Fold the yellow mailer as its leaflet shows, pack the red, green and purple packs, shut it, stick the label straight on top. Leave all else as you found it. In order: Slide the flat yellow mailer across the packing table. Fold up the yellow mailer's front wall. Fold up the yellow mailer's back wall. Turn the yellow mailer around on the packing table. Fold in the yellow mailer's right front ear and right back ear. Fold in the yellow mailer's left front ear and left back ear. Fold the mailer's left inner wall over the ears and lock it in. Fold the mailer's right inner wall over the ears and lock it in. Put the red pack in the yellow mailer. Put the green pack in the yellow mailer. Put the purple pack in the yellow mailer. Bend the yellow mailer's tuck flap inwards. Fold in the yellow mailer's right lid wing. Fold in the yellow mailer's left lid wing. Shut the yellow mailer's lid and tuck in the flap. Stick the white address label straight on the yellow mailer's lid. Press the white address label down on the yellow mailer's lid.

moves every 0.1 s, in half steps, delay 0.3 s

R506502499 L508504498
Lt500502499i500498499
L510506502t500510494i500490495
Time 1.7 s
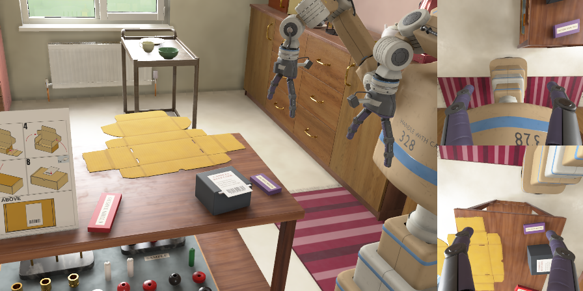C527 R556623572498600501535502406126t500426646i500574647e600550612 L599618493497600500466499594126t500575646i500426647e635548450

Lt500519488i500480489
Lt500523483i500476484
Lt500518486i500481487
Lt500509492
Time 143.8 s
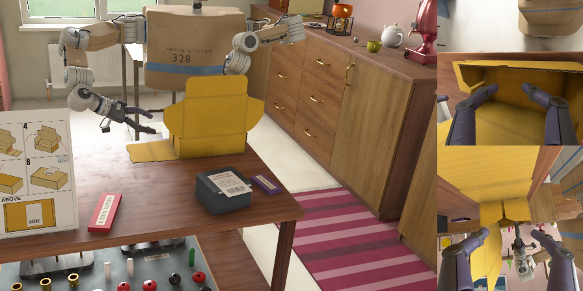C527 R452652587586543528478483596074t500454646i500545646e382600628 L499659608462592487586540530040t500528646i500472646e570580650

R485506519517518511500 L493522508
L498508505
hold
R502498504
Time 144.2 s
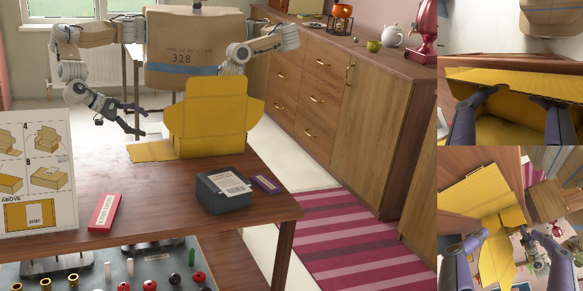C527 R446654590585549522495466594074t500454646i500545646e373598634 L495668609462591487586540530040t500528646i500472646e566587648

hold
hold
L504498503
L505498504
hold
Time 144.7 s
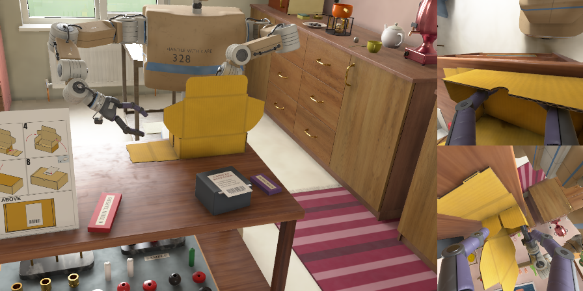C527 R446655591584550521499463593074t500454646i500545646e372598635 L494669610462591487586541530040t500528646i500472646e566588648

hold
hold
R490504512513508498500t500512500i500488500 L499494507505502502500
R478510523525518496500 L498492510509504504500
R470512529532522497500t500512500i500488500 L496492513509504504500
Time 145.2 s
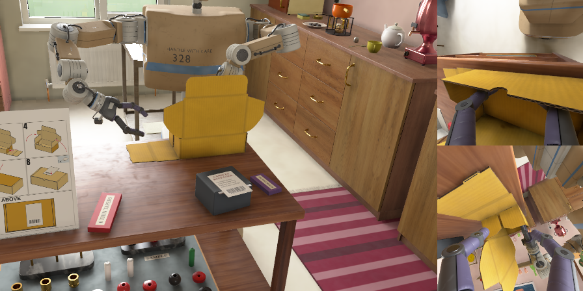C527 R446655591584550521499463593074t500454646i500545646e372598635 L495669610462591487586541530040t500528646i500472646e566588648

R470510529532522497500t500512500i500488500 L497496515505502502500
R471512526531522495500t500508500i500492500 L496496518504502500500
R473512525529522496500t500506498i500491498 L497498520503502501500e494492501
R473512525529522496500t500503500i500496500 L496498522e503494501
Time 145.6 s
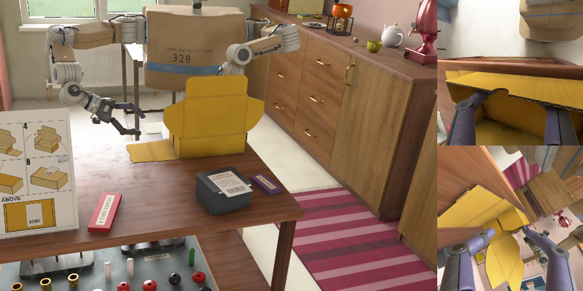C527 R442657594587546519507451587052t500466646i500534646e367601638 L494668611460591492586541530040t500528646i500472646e566588648

R472512528531522495500t500506498i500492498 L498498526500502500500
R472512528531522495500t500514496i500482494 L499496528500504500500
R472510528532522497500t500502500i500496500 L498496530
R473510525529522496500t500506499i500490498 L499498532
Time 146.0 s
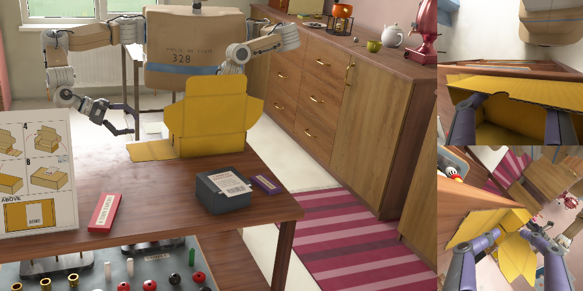C527 R436659599591540514518433572032t500475645i500524646e360606646 L493668615459591494586540530040t500528646i500472646e566587648

R476510524528520497500t500492503i500510504 L497498533500502500500
R479508520523518497500 L498498530500504500500
R482506518521514496500 L499498530
R486504516516510496500 L499498525500502500500
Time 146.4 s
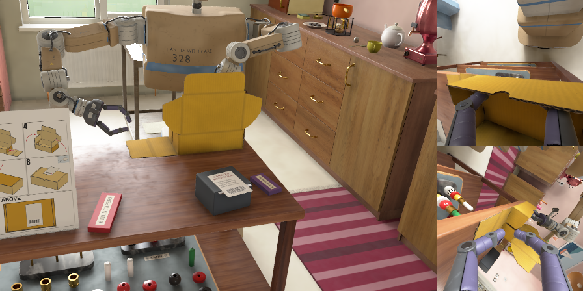C527 R430662604594534508526418551015t500483644i500514644e354609654 L492668621459591494587540528040t500528646i500472646e568587648

R489504514513508498500 L498498523500502500500
R494500510506506499500 L499498516
R496500506504504500500 L506496508496500500500
L525494487485494497500
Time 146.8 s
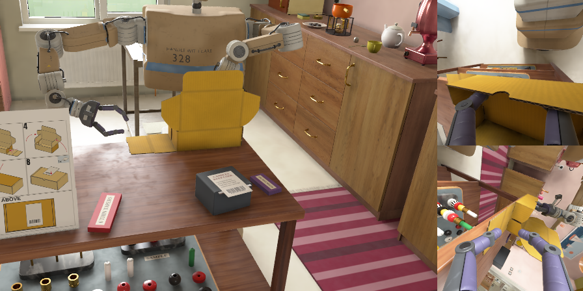C527 R426664607595531503528411535029t500477646i500522647e351610660 L492668626459591495587540527040t500528646i500472646e569587649

L541492470476488492500
L547492460476488492500
L544496459479492495500
L538500460485494497500e514494506
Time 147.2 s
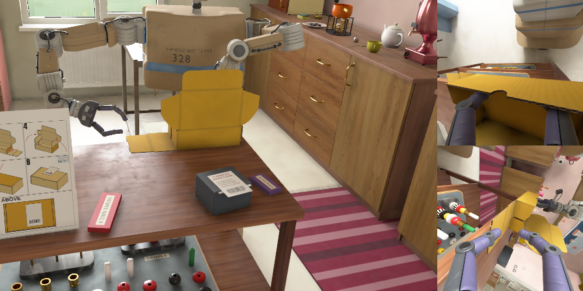C527 R424665608595531501529409531030t500476646i500523647e350610662 L492668628460591493588541526040t500528646i500472646e571587649

L534502465489494497500e509496504
L520498478
L508498494
hold
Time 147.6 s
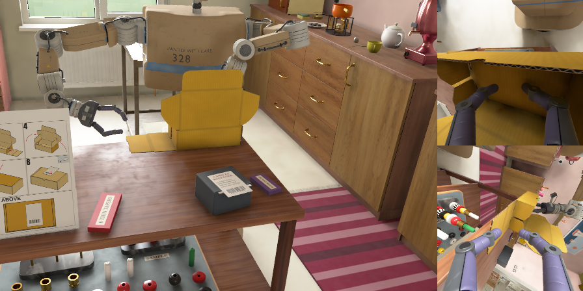C527 R425665608595531501529409531030t500476646i500523647e350610662 L502667618465590475588541526040t500528646i500472646e575585651

L502498504
R501500502502500499500 L502498504
R493514499516502496500 L501502502
R487532496529506492500 L501506502
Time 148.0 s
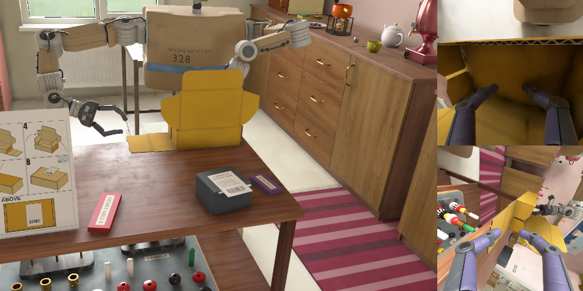C527 R425665608595531501529409531030t500476646i500523647e350611662 L504668614466590472588541526040t500528646i500472646e576584651

R486548494535508489500 L503508501500498500500
R491556496533506485500 L503508501
R495560496527504482500 L503508501
R503562496519502479500 L503508501t500501501
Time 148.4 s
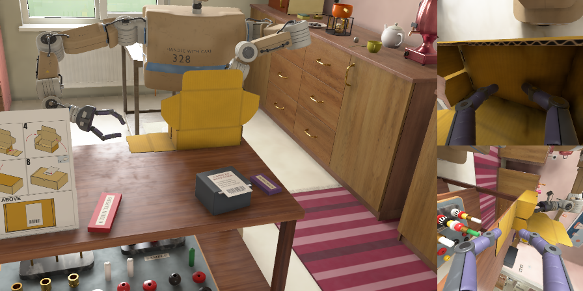C527 R423669607596527502526405517030t500476646i500523647e351613660 L504669614466590472588541526040t500528646i500472646e576585651

R518554500508502480500
R535544502502502483500 L501506502500498500500t500505502
R544524507
R547502508 Lt500508502
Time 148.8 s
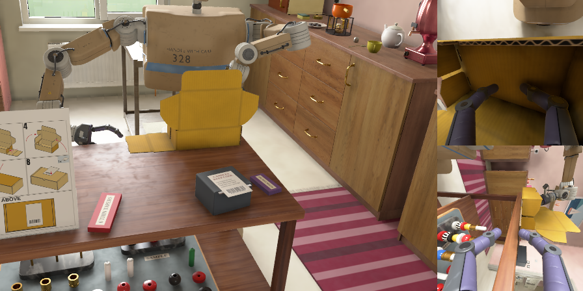C527 R422680606599515504515401501030t500476646i500523647e359626654 L505670614467590472587541527036t500525645i500472646e576586651

R536478509
R522458507 Lt500509503
R512442505 Lt500510503
R513434504 Lt500511503
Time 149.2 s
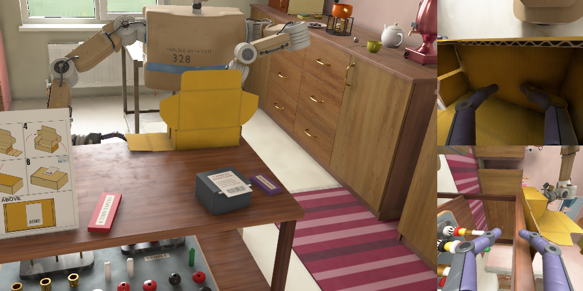C527 R429686607600507503507400500030t500476646i500523647e364635653 L505670614467590472587540528035t500524645i500472646e575586651

R518430504 Lt500511502
R523432502 Lt500512502
R535440493499494498500
R547450482499488498500 Lt500513503
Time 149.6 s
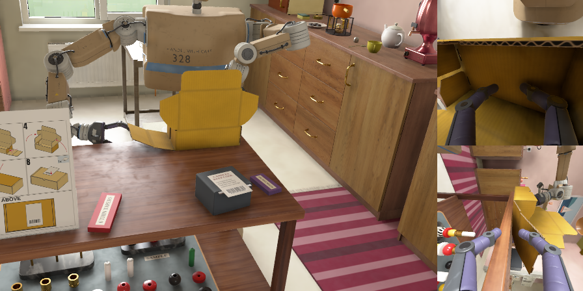C527 R433676608600507503507400500030t500476646i500522647e359629656 L504670614467590472587540528036t500525645i500472646e575586651

R560460476500482500500
R568466474500478500500i500502500 Lt500513503
R567470481500476500500 Lt500513503
R567474490500476500500
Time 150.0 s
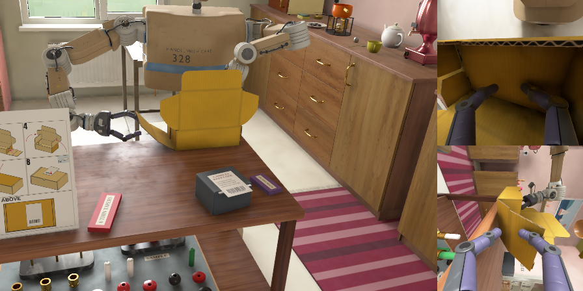C527 R441664605599507508507400501029t500476646i500522647e358625655 L504670614467590472587540528038t500526645i500472646e575586651

R561478505499480503500 Lt500514502
R556482512499484503500i500502501
R533488512
R514494506500498500500
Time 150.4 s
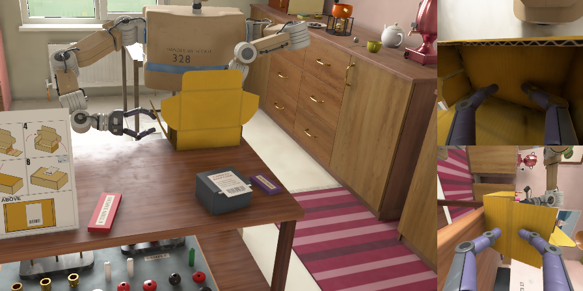C527 R454659602597506525506400502030t500476646i500523646e369624642 L504669614467590472587540528039t500527646i500472646e575586651

hold
hold
R518494504500498500500 L505510504
R532492506 Lt500513503
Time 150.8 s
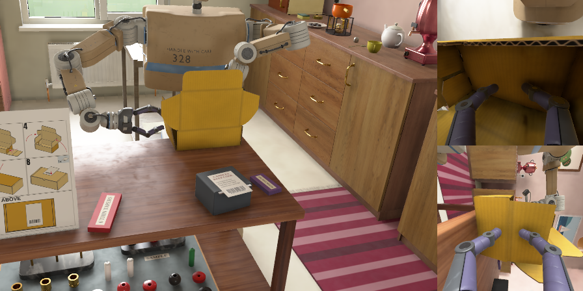C527 R460657604595507530507400502030t500476646i500523647e373623638 L504669614467590472587540528040t500528646i500472646e575586651

R535490507497498508500e510486488
R523492506495500516500
R516490505491500527500
R514490506488500533500 Lt500512502
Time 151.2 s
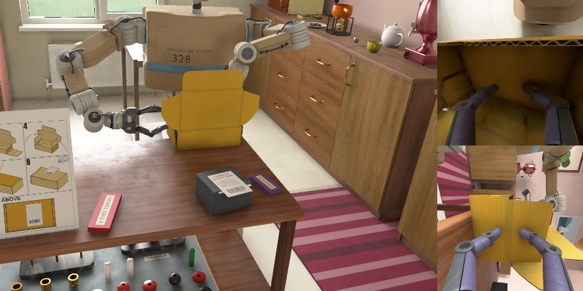C527 R464656604595507531507400502031t500476646i500524647e375623637 L505669614467590472587540528040t500528646i500472646e575586651

R514490506487500536500
R513492507488500538500
R512494505488500538500i500501501 Lt500511502
R512496505488500538500 Lt500510502
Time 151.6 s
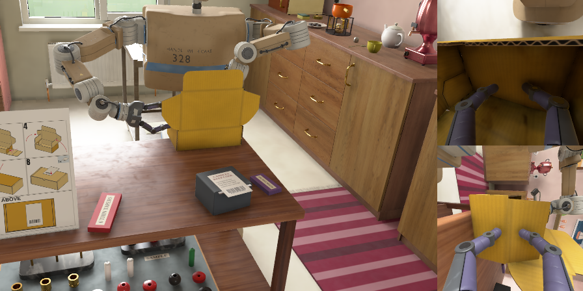C527 R466655605592527530526404509030t500476646i500523646e374616635 L505669614468590472587540528041t500529646i500472646e575585651

R514498506488500538500
R514500506490500537500 Lt500509502
R512502505489500535500
R512502505488498538500 Lt500508502
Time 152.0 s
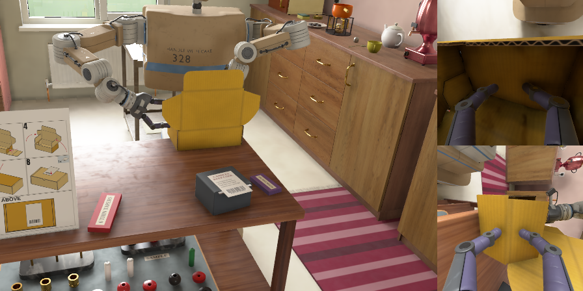C527 R468655605581552526549415516031t500476646i500523647e375606633 L505669614468590472587540528041t500529646i500472646e575585651

R512504505488498538500
R513508507488500538500
R513512507487500536500e556458482 Lt500508501
R511514508486500534500
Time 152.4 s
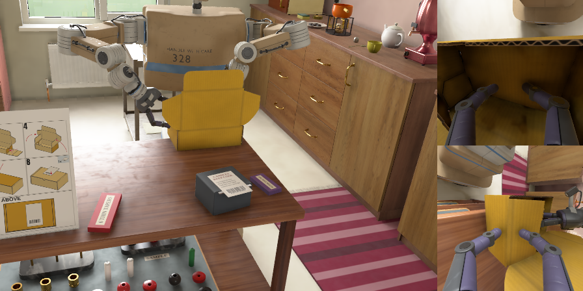C527 R469656606566572522569431522031t500476646i500523647e381597629 L505669614468590472588540528041t500529646i500472646e575585651

R508514507478502527500 Lt500507502
R506514508469502523500i500499500
R505512509464502517500
R503514510465500516500
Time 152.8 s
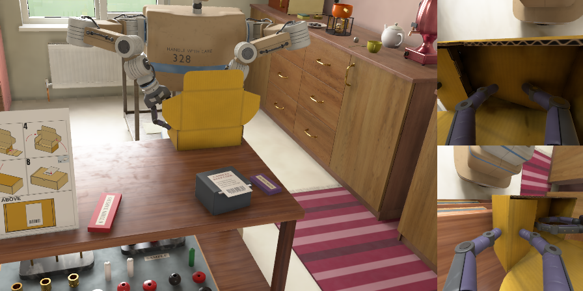C527 R471659606549586515581449527031t500476646i500524647e391589626 L505669614468590472587540528040t500529645i500472646e575586651

R502514508464498514500
R502516508465498516500i500501501
R502516508466500517500i500502501
R504516507467502519500i500503502
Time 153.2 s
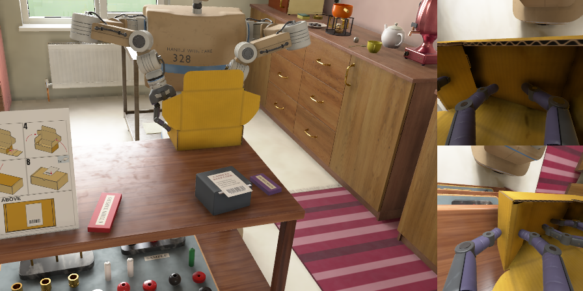C527 R471661607538592494587467536029t500476646i500522646e394585626 L505669614468590472587540528040t500528646i500472646e575586651

R503516505468502521500i500504502
R505514504471504522500e589478497
R505514504473502525500i500504502e604472505
R505516504473500527500e613470514
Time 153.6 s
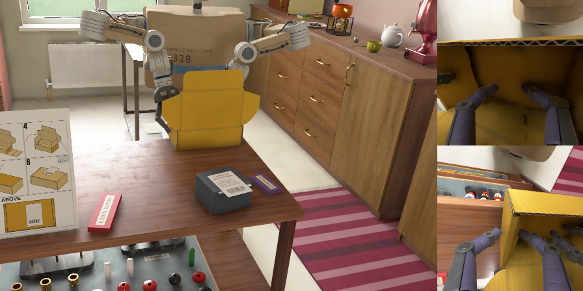C527 R471664607526592469590489542028t500476646i500521646e402583624 L505669614468590472587540528039t500527646i500472646e575586651

R506518504475496531500i500503502e619478522
R505518502479494529500e612482530
R503512501488496520500
hold
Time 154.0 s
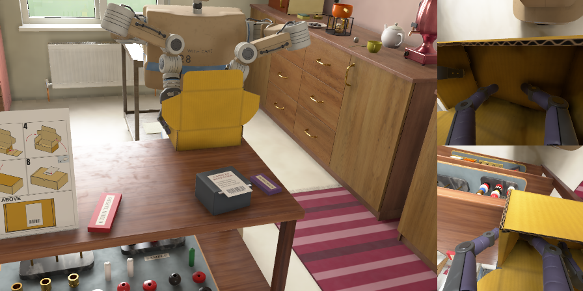C527 R472667607510587452590512541031t500476646i500523647e421577625 L505669614468590472587540528038t500527646i500472646e575586651

Lt500510502
hold
Ri500501500
Rt500505500i500499500 Lt500510502
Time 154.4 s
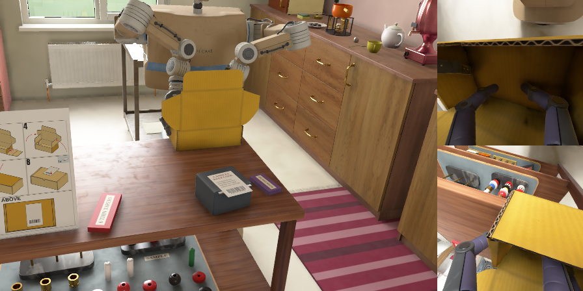C527 R472668607502584445587525542031t500476646i500524647e436574629 L505669614467590472587540528038t500526646i500472646e575586651

Ri500498500e504496503
Rt500501499i500497499 Lt500511502
Rt500511495i500481493
Rt500521491i500468485
R499500503t500527487i500462479
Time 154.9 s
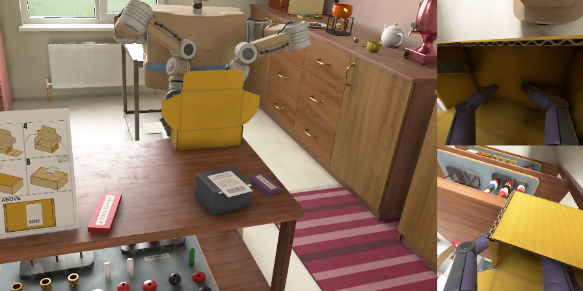C527 R472668606502584445587525542028t500478647i500523647e436574630 L505669614467590472587540528038t500527646i500472646e575586651

Ri500466481
R502498504t500525488i500473485e507496505
Rt500523489i500478489e508492507
hold
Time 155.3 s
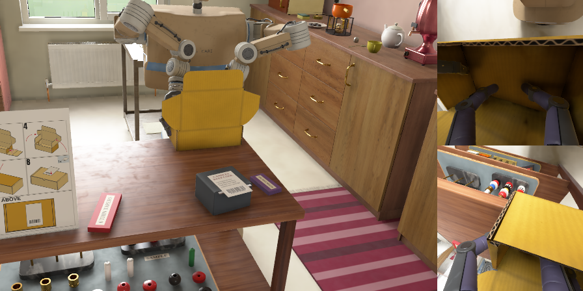C527 R472669606502584446587526542011t500483644i500511643e436573630 L505669614468590472587540528040t500528646i500472646e575586651

R502498504500500500500 Lt500508502
Ri500477487 Lt500507502
R499498503
hold
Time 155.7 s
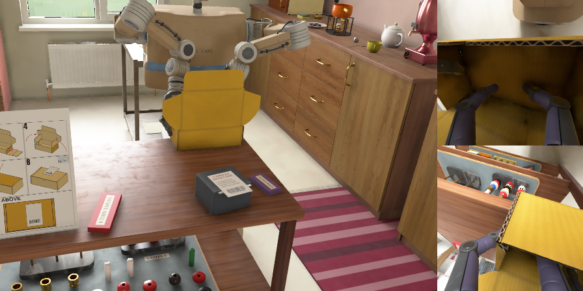C527 R471669606501584445587526542004t500486643i500507642e437572631 L505669614468590472587540528041t500529646i500472646e575585651

R498498501 Lt500506503
R496500502499500498500
R496500502501500497500
R496498502 Lt500507502
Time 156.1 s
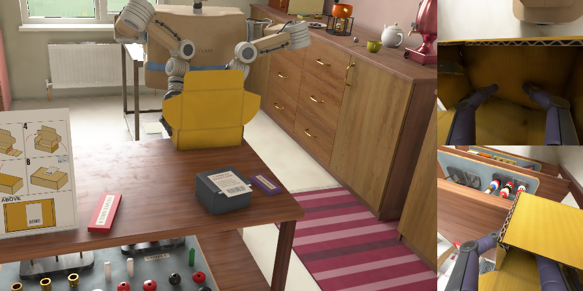C527 R471669606502584445587526542004t500487643i500507643e437572630 L505669614468590472587540528040t500529646i500472646e575585651

R496498500
hold
hold
Ri500478488
